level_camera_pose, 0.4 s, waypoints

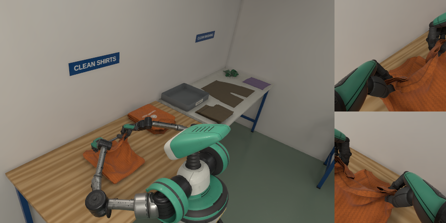R -183 1019 1303, -34 93 -10, -82 -24 51, 0, tips 14 37 126, 21 52 126, 5 51 126, -13 47 122, -28 49 110. L -291 1019 1167, 4 95 30, 64 20 -74, 1, tips 15 -35 125, 20 -51 126, 3 -51 126, -13 -48 121, -28 -49 109. Base. Camera 1964, 6 51 86, 99 -11 0
R454755576466593490418476551000t500500500i500500500m500500500r500500500l500500500 L427755542504595530564520426001t500500500i500500500m500500500r500500500l500500500 B500500500

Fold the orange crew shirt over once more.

R454754576466593490418476551000t505538482i498480491m500491495r500501500 L427755542503595530564521426000t504465484i499519492m502509495l500499500 B516500500
